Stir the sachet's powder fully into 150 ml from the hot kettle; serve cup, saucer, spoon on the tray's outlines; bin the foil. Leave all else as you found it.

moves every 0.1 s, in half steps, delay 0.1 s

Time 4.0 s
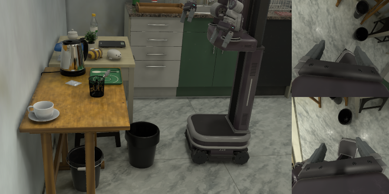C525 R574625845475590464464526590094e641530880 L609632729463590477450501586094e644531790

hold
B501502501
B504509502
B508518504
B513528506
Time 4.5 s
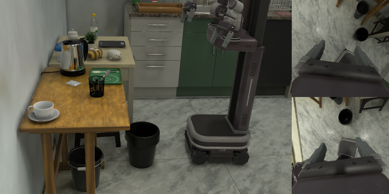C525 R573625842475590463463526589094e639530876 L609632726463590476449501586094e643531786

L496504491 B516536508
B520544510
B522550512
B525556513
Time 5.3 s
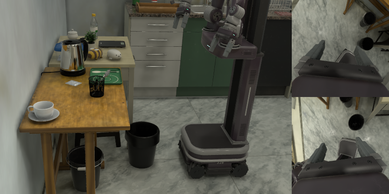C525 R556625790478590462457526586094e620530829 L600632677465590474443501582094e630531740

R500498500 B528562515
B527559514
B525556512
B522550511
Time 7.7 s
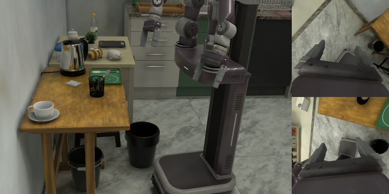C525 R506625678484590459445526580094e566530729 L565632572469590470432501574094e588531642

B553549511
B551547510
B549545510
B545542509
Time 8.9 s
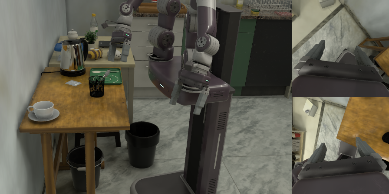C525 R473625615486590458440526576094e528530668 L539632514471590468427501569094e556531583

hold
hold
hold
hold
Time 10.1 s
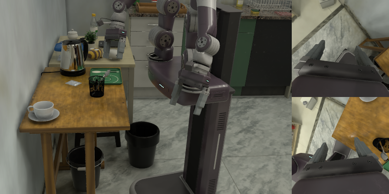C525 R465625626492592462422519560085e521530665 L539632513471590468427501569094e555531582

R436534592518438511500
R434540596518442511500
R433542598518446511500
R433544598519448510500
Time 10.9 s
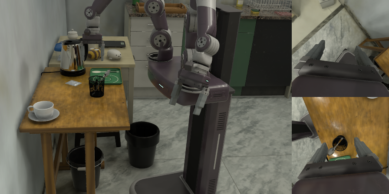C525 R437642664501598480400500491085e490538669 L539632513471590468427501569094e555531582

R432550595518450511500
R432550593518450511500
R430552595518446511500
R432554593518444511500
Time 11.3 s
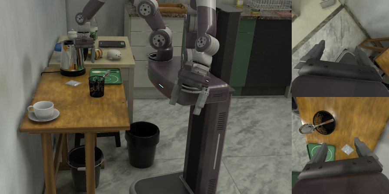C525 R421654686499600493413496451085e472551678 L539632513471590468427501569094e555531582

R435554590520440512500
R440552583520438514500
R447546569518442513500
R457542555514458511500
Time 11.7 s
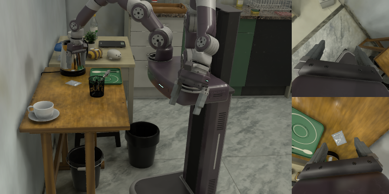C525 R409665701493600502438497422085e465560683 L539632514471590468427501569094e555531582

R468538543511474506500
R481524525
R495508507
hold
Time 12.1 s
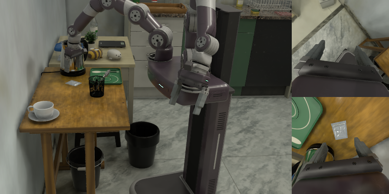C525 R403672709489599506452500412085e460569688 L539632514471590468427501569094e555531582

hold
hold
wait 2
R502496498
hold
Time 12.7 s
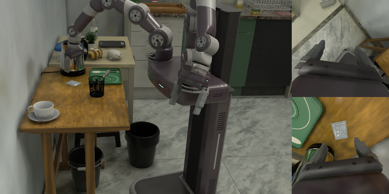C525 R403671709488599507452500412085e460569687 L539632514471590468427501569094e555531582

hold
hold
R502514498
R505534497
R507550493
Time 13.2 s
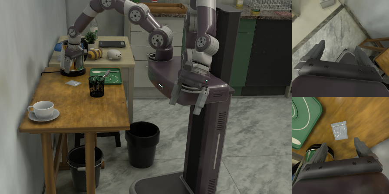C525 R403674708488599507452500412085e460569687 L539632513471590468427501569094e555531582

R508558491
R505554493
R503548494
R500534498
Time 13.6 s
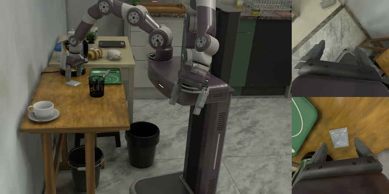C525 R404687707489599507452500412085e456578688 L539632514471590468427501569094e555531582

R502526498
R502520500500500502500
R500514500
hold
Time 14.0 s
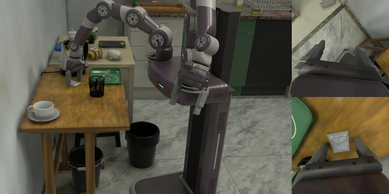C525 R404692707488599506452500412085e455582689 L539632514471590468427501569094e555531582

hold
R502498498
hold
R502498500500500500469 L502500498500500500460
R502500500 L502500498500500500460
L502500500500500500460
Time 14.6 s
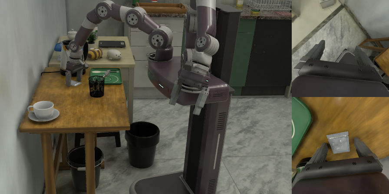C525 R404692707488599506452500412068e454582689 L539632513471590467427501569080e555531581

L502498500500500500460
hold
hold
R500496500 L498500500
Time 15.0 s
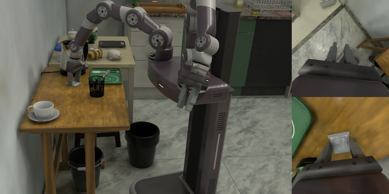C525 R404692707488599506452500412056e454582689 L539632514471590467427501569025e555531582

R502480500 L477498504503508505500
R503460494 L449494511505516507500
R509432475503502505500 L425490519506524509500
R513414452504504513500 L411486528508528512500
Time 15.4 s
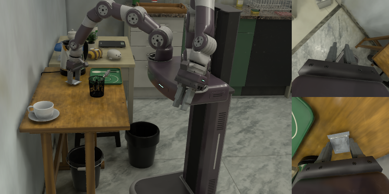C525 R404689707488599506452500412055e455579688 L533632515467590471431499572025e556531581

R517414428502514525500 L406484536510528512500
R521422410500522533500 L407480540508526512500
R522432400493520535500 L410480545508524512500
R524440395488516534500 L412478549508524512500
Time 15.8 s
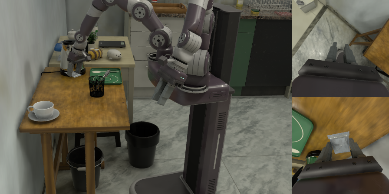C525 R407672693473596510444493417055e465561678 L514629521457589483446490584025e557531579

R526448393482512531500 L413478551508524512500
R527450385476508530500 L413476553508524514500
R530452381471504525500e564470463 L415476555508524514500
R531454378465502522500e549466468 L414476559508524512500
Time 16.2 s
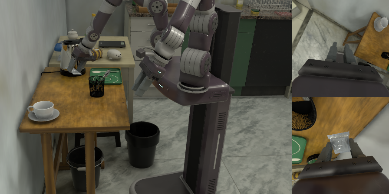C525 R412659671451587503441470425055e483553667 L494625532449586495462483591025e556530577

R531456376460500517500 L415476562508524512500
R533458376459498513500 L417478564508524512500
R533458376456496508500 L419478566510524512500
R533456376450494505500 L420478569510524512500
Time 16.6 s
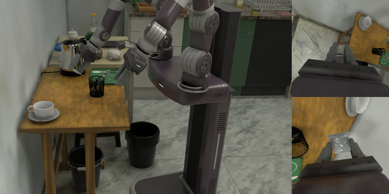C525 R420649643440577479447442439055e493545660 L474620546443582510482475595025e550530572

R535456376447492498500 L424480571508524512500
R537456377445492492500 L425482576510526512500
R538456381442492483500 L429484578510528514500
R538456383439494477500 L432488581510532514500
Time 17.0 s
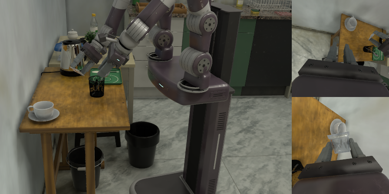C525 R426641621442567454447426458055e495542657 L459617559441577524498470595025e544531570

R535460399440494471500 L443494587511534516500
R530464414445494466500 L453500591513534517500
R524470435453496467500 L471510582510524512500
R519478455465498471500 L490518563
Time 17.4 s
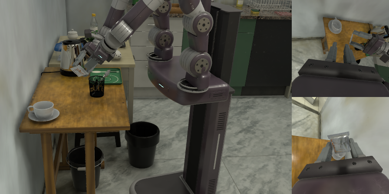C525 R434632599456554428433427487055e492541653 L446617577442569543523464590025e533534569

R512486478479498482500 L501514537
R505494493
R502498498
hold
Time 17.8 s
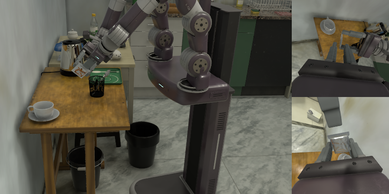C525 R436630593464547419423436497055e489542652 L445620586442567547528463588025e530535570

L502500500
hold
hold
R502498502
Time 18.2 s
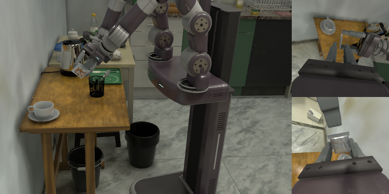C525 R436630593464547419423436497055e489542652 L445620586442567547528463588025e530535570

hold
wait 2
L497504506
L490510510
L483516515
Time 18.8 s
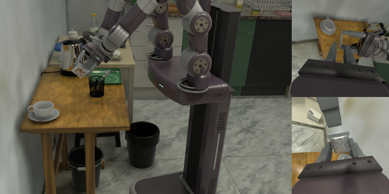C525 R436630593464547419423436497055e489542652 L444620586442567547528463588025e530536570

L480518519
L485516517
R504498501 L489512514502500502500
R504498501 L495506507
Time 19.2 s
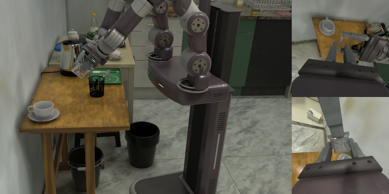C525 R436630593464547419423436497055e489542652 L440625590442567547528463588025e524538571

hold
hold
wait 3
L504496501
hold
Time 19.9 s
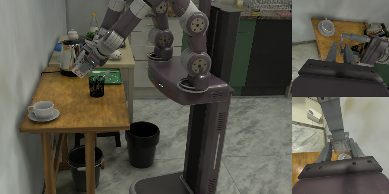C525 R436630593464547419423436497055e489542652 L439625591442566547529462588025e524539571

hold
hold
L502498500500500500475
hold
hold
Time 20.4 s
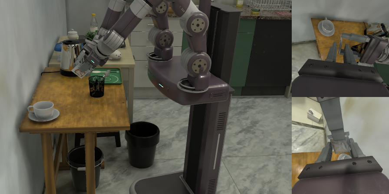C525 R436630593464547419423436497055e489542652 L439625591442566547528462588011e524539571

hold
hold
hold
hold
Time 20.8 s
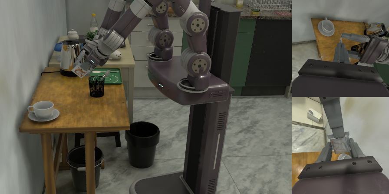C525 R436630593464546419423436497055e489542652 L440625591442566547528462588000e524539571

hold
hold
R502498500500500500525
hold
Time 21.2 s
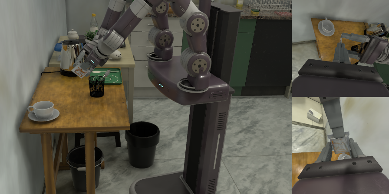C525 R436630593464546419423436497060e489542652 L440625591442566547529462588000e524539571

hold
hold
R502498500498498502500 L502498500493508505500
R502498502494494501500 L502498500483520515500
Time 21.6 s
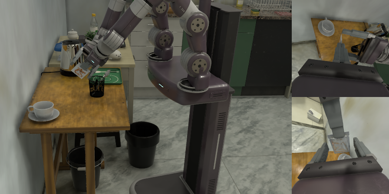C525 R436630593464546419423436497080e489542652 L440625591442566547529463588000e524539571

R500498502490492500500 L502498500471534525500
R496500499488490500500 L502498500461544534500
R497502495488490500500 L502498500454552538500
R499502494492492501500 L502498500452554540500
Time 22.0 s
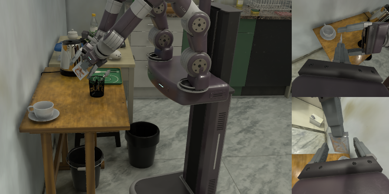C525 R435630593470539413423436497080e483546653 L440625591442566547561497579000e524539571

R499500496496496501500 L502498500452554540500
R500498498498498500500 L504498501454554538500
L502498500454554538500
R502498500 L502498500454554540500
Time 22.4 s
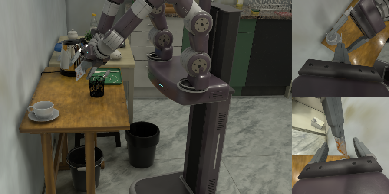C525 R435630592472538412423436497080e482547653 L440625591442567547580535548000e525540571

L502498500457550537500
L502498500464540530500
L502500500476528520500
hold
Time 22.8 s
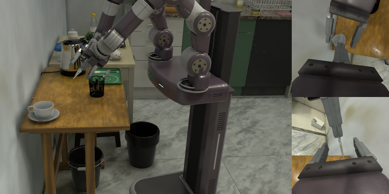C525 R435630592472538412423436497080e482547653 L440625591442566547577563507000e527542571

hold
hold
hold
hold
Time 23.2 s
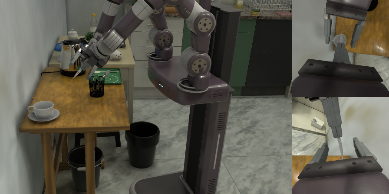C525 R435630592472538412423436497080e482547653 L440625591442566547576565503000e527542571

R502498500500500500460
R502498500500500500460
R502498500500500500460
R502498500500500500460
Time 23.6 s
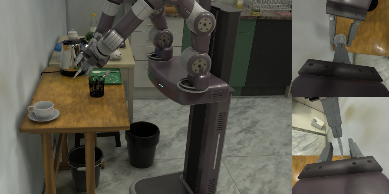C525 R435630592472538412423436497040e482547653 L440625591442566547576564503000e527542571

R502498500500500500467
hold
hold
hold
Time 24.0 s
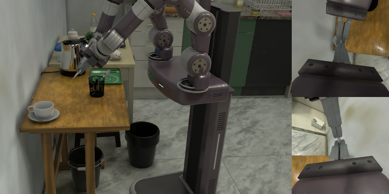C525 R435630592472538412423436497007e482547653 L439625591442566547576564503000e527542571

hold
hold
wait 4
L502496500
L504494499
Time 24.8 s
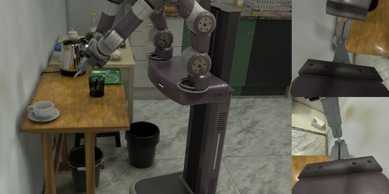C525 R435630592472538412423436497007e482547653 L439625591442566547576564503000e527542571

L507492497
L509490494
L512488492
L511488494
